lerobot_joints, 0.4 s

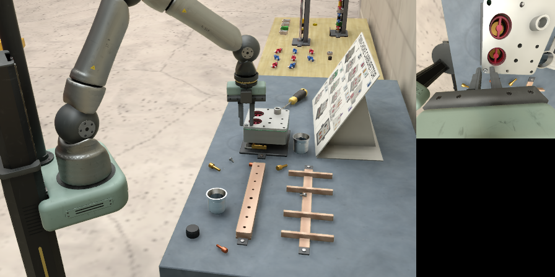R joints -15 25 -32 106 16 53 96, 516 -87 101, 0 0 -100, 86 -50 0, 18. Torso joints 478. Base. Camera -150 -1234 746, 37 80 -47, 90 -44 -4
{"j1.pos": -15.3, "j2.pos": 24.9, "j3.pos": -32.1, "j4.pos": 106.1, "j5.pos": 16.0, "j6.pos": 53.4, "j7.pos": 96.3, "grip.pos": 16, "t1.pos": 477.9, "forward.pos": 0.0, "left.pos": 0.0, "turn_left.pos": 0.0}

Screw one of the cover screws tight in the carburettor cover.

{"j1.pos": -6.4, "j2.pos": 23.1, "j3.pos": -20.8, "j4.pos": 106.1, "j5.pos": 10.2, "j6.pos": 52.7, "j7.pos": 50.6, "grip.pos": 16, "t1.pos": 477.9, "forward.pos": -0.1, "left.pos": -0.1, "turn_left.pos": 0.0}
